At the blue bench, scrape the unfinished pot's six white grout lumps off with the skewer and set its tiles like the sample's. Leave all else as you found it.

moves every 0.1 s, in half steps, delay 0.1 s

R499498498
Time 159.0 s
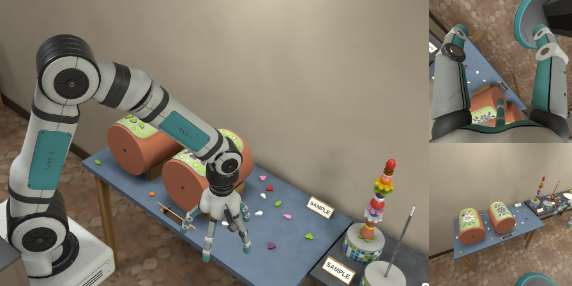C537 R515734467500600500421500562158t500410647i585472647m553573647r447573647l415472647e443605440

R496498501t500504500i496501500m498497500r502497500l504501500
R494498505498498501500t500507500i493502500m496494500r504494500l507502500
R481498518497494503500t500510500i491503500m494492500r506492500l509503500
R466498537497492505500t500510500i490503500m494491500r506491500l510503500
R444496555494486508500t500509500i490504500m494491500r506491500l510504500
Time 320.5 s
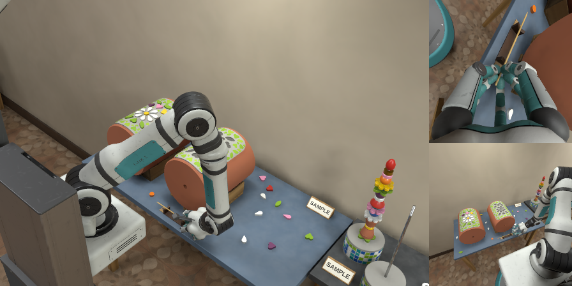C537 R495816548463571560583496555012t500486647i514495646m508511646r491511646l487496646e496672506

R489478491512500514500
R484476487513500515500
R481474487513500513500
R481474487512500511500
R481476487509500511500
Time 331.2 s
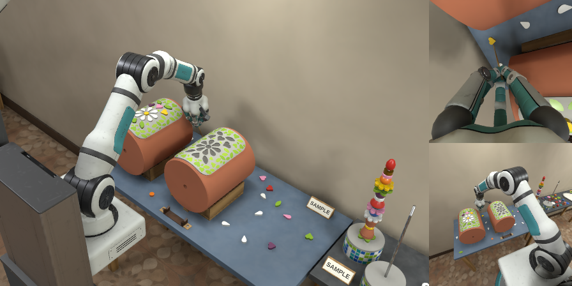C537 R497778651508597523410497544000t500492647i509497651m506506650r496505650l494497646e455669554

hold
R500498497
Rt500510494i485507491m492485490r508490494l511503493
hold
hold
R500492497
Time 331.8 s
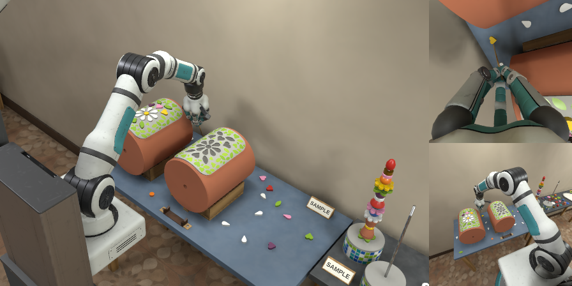C537 R497777652508597523410497544000t500492647i508498651m505506650r497505650l494497646e455670554

R500486497l510504493
R504486499
R508492501
R513496503m491484490r507489494l511504493
R514498504
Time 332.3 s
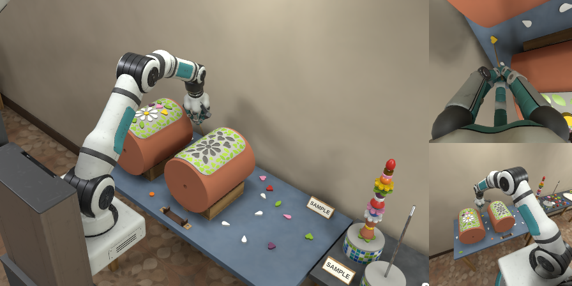C537 R498776652508597523410497544000t500492647i508498650m505506649r497505650l494498646e455670554

R513498503t500511494i484507491r507488493
R511500501m491483489l512504492
R507504499l513504492
R503510497t500511493i484507490r508487492l513504491
R500510497t500512493i483507490r508486492l514504491
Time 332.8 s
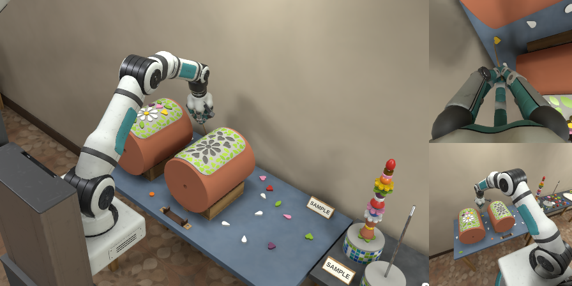C537 R501776653508597523410497544000t500492647i508498651m505506650r496505650l493498647e457672555

R499506496m491482488
R498502494m491481488r509485491
R496498493i483507489
R491498489i482508489m490481487l515504490
R487498485t500513492
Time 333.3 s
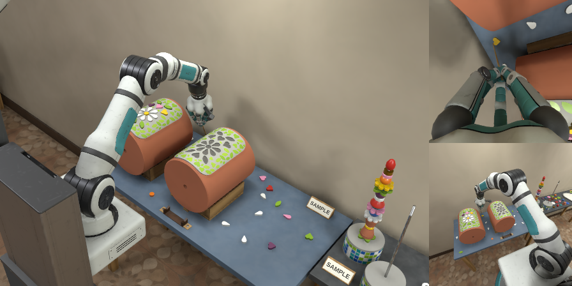C537 R501778653508597523410497544000t500492647i508497651m505505650r497505650l493498647e457672555

R490496485
R495496491i481508489r508485491
R500498497
R504498502l516504489
R507496505
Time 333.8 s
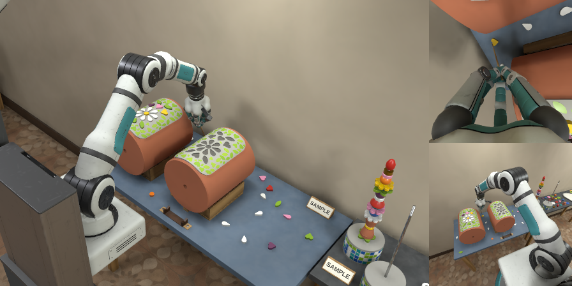C537 R499778651508597523410497544000t500492647i508497651m505505650r497505650l493498647e456670554

R507494505
hold
R502496499
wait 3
R499500498
R496500501m490481487r507484491l516505489
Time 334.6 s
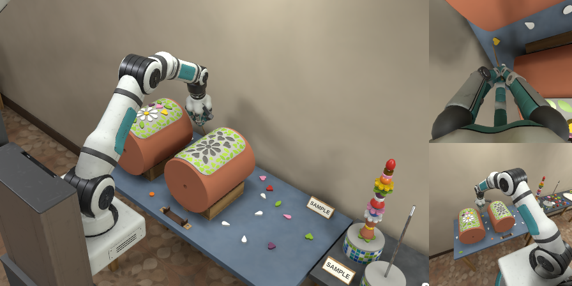C537 R500778652508597523410497544000t500492647i508497651m505505650r497505650l493498647e457671554

R496500501
R496500501
R496500498
R493498495
R489496491
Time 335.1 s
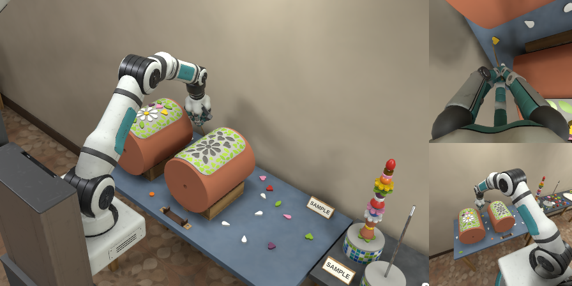C537 R499778653508597523410497544000t500492647i508497651m505505650r497505650l493498647e456671555

R486498486
R488498486
hold
hold
R504496502t500514492m491480487r506482491
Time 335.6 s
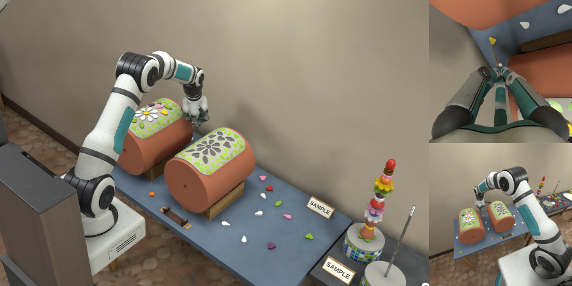C537 R496778650508597523410497544000t500492647i508497651m505505650r497505650l493498647e455669554

R508496504t500513492i483508489r512482488
R509494505
R506496501
Rm489482487r509483490l514505491
hold
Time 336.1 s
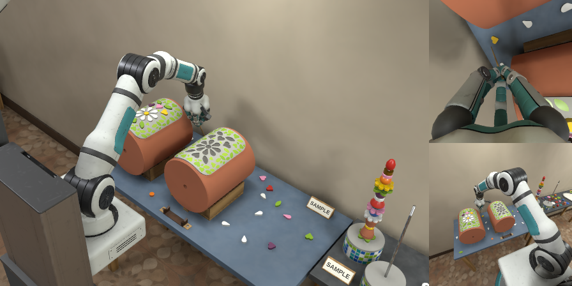C537 R498778652508597523410497544000t500492647i509497651m507504650r499504649l495498646e456670554

hold
hold
R500492497
R503488497500504500500i481510489r508483490l514503491
R509484498500516503500
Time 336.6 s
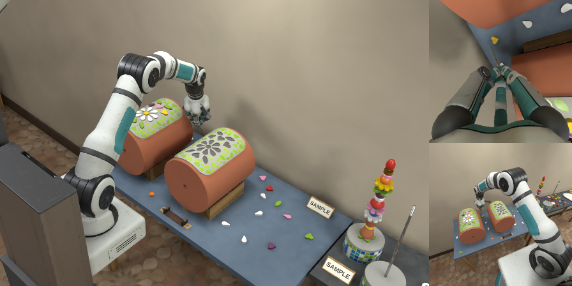C537 R498777652508597523410497544000t500492647i509497651m507504650r499505649l495498646e456670554

R516482497501530504500
R525484495499548506500
R530488496501564507500
R535490495502572509500
R536490493502574506500
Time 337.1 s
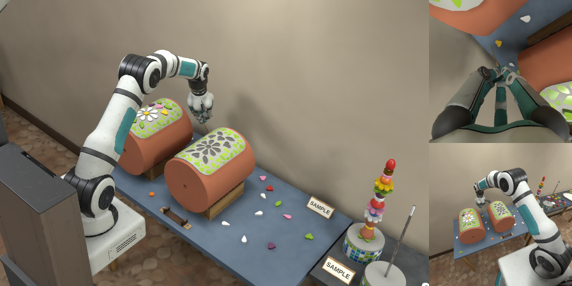C537 R503774651511597519431494572000t500492647i509497651m506504650r498504649l495498646e457671555

R536490493504576505500t501513492i481509488m488483487l514503490
R533492493504576505500
R535492492505576503500
R534492490507576502500
R534494490507576502500
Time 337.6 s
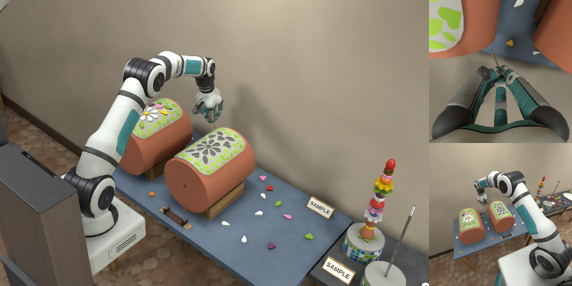C537 R513772650518598512493489599000t500492647i509498651m506504650r498504649l494498646e459675556

R534492490508576501500
R532492491509576498500
R534492490510576497500
R534494490512576495500t501514492r507483490l515502490
R534492490512576495500
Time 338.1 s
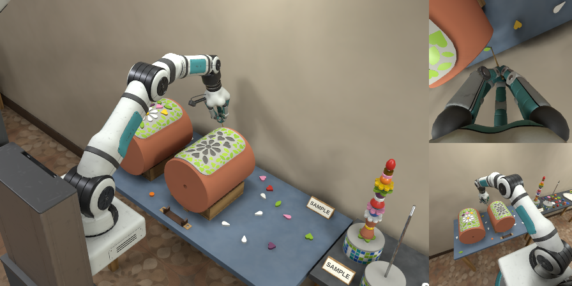C537 R522771648524597505559481579000t500492647i509498651m506504649r498504649l494498646e462680558

R531492490513574494500t501514492
R531492490515574493500t501514492m486485488l514506490
R531492490516574492500t501514491r508485491
R534492490518574490500t501515491
R534492490519572489500t501515491i478509486r512483488
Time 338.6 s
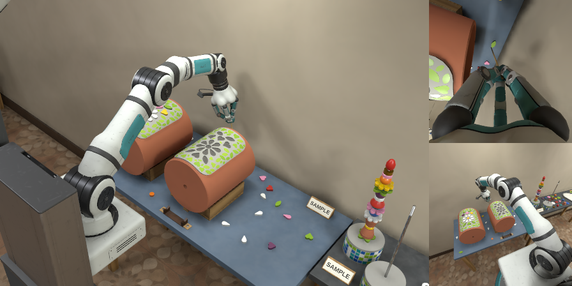C537 R531769646531595498593470520000t500491648i508496651m506504650r497504649l493497646e464685560

R531496490518568487500t501515491r513483488
R524508491515554490500t500514492
R516520494510538494500i479507487r509483489l514505491
R509520495507520496500
R502514496
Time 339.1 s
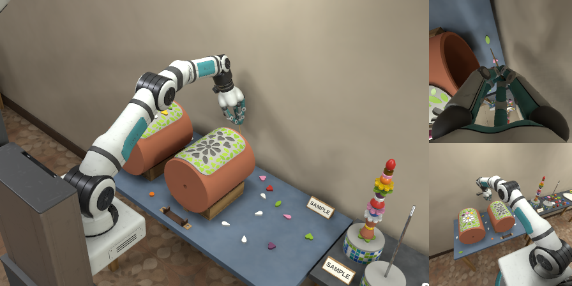C537 R538771645536593493586464465000t500491648i508496651m506504649r499504649l494498646e467690562

R499504496
Rr508482490
hold
hold
hold
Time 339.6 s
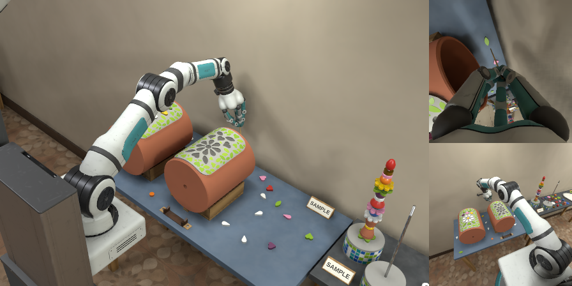C537 R538773644537593493585463462000t500492648i508496651m506504649r498505650l494498646e467690562

R500498497r508480488l515504490
hold
hold
R500506500
R498514504
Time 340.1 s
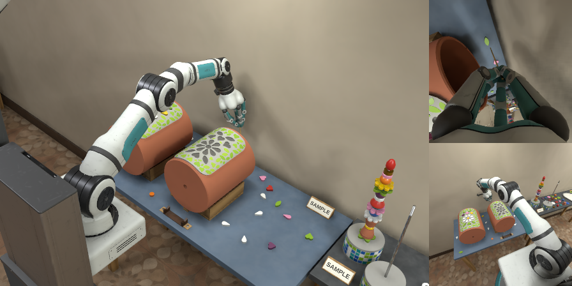C537 R538773645537593493585463462000t500492648i507496650m505504650r498505650l494498646e467690562

R498516507r507479488l515505489
R498514507
R494510502
R490500501
R478496502
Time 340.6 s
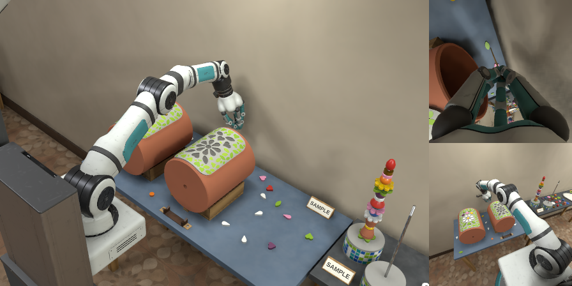C537 R537777647537593493585463462000t500492648i507496650m505504649r498505650l493498646e467694563

R469496503
R461498504
R460498505
R461498504t501514492m489484488r506479488l515505490
R464498504
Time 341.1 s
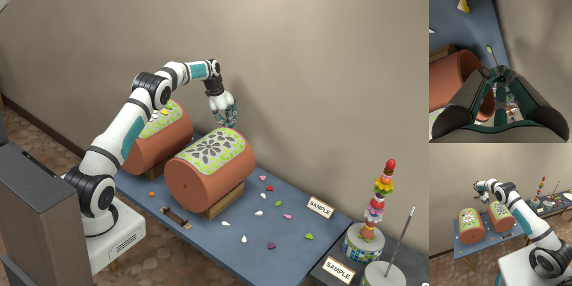C537 R528777648537593493585463462000t500492648i507496650m505504649r498505650l493498646e463690564

R474498503
R486498502
R497496497t501514492i480506488m489485489r505479489l515506490
R506496495
R510494494
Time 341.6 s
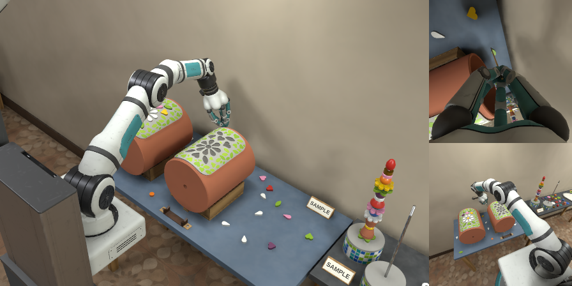C537 R524777649537593493585463462000t500491648i507496650m505504649r498505650l493498646e460688564

R509496495
R506496495
hold
hold
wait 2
R500492497
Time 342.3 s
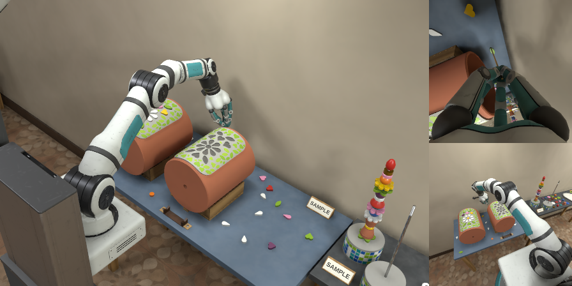C537 R526777649537593493585463462000t500491648i507496650m505504649r498505650l493498646e461689564

R499488498501502502500
R486482496505510506500
R471478493509518511500t501514492m490484489r504478488l515507489
R454476492517528517500
R440480488521536522500
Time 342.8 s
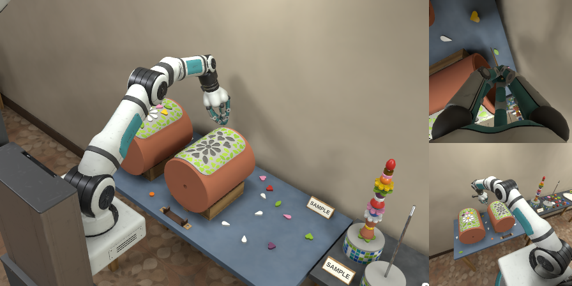C537 R521773648531595495583470453000t500491648i507495650m505504649r498504650l493498646e461686563

R434480471516542523500
R433480457509542524500
R437480443502538522500t501514492l516508489
R446484436497532518500
R462500448496524511500
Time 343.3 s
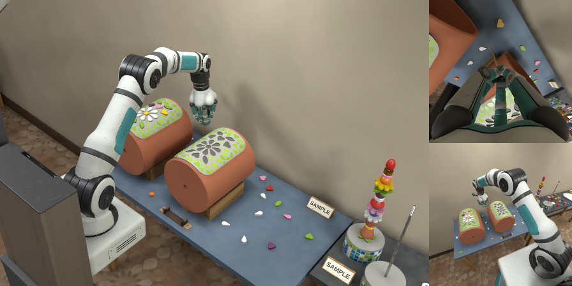C537 R504768639511599497564491424000t500491648i507495650m505504649r498505650l493498646e457671555

R477518467497514505500t501514492l515506490
R489522483497506503500t501514492i481507488r505479489l516505490
R498512494t501514492l515506490
R500504497
hold
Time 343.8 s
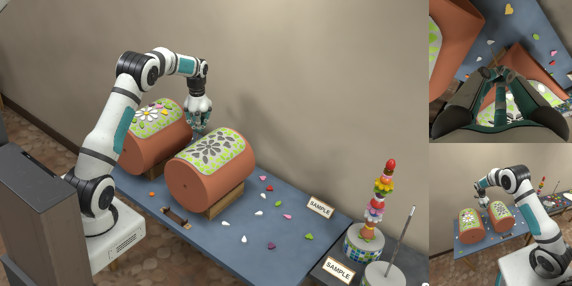C537 R499772633507600494557491418000t500491648i507495650m505504649r498505650l493498647e455667552

Rt501514492m491484489l515505490
hold
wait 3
R502506499
R500512500
R500516500
